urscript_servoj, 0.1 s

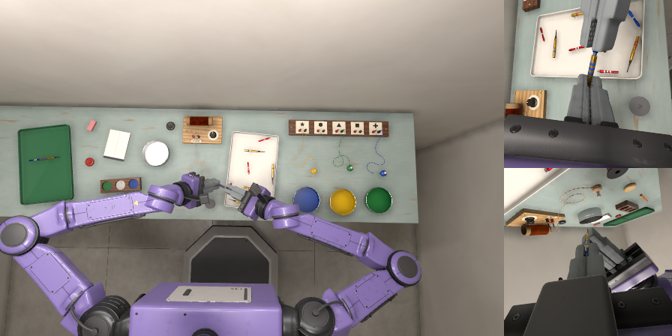R joints 47 65 113 139 -113 -37 -154, 400 -30 141, 37 78 -50, -88 47 9, 5. L joints 93 53 75 131 -98 -46 169, 420 23 117, 27 -60 -75, -89 14 -43, 6. Torso joints 724. Base. Camera 341 -89 1169, 13 -1 -99, 2 -100 1
servoj([0.8188, 1.1408, 1.9689, 2.4332, -1.9762, -0.6523, -2.6878]) # right
rq_move(243) # right
servoj([1.6212, 0.9318, 1.3041, 2.2806, -1.7052, -0.7946, 2.9568]) # left
rq_move(240) # left
set_torso([0.724])
set_base([0.000, 0.000, 0.0000])

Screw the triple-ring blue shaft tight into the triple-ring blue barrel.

servoj([0.7466, 1.1245, 2.0478, 2.4353, -1.9548, -0.6928, -2.1522]) # right
rq_move(255) # right
servoj([1.6227, 0.9328, 1.3047, 2.2815, -1.7024, -0.7950, 2.9545]) # left
rq_move(255) # left
set_base([0.000, 0.000, 0.0002])
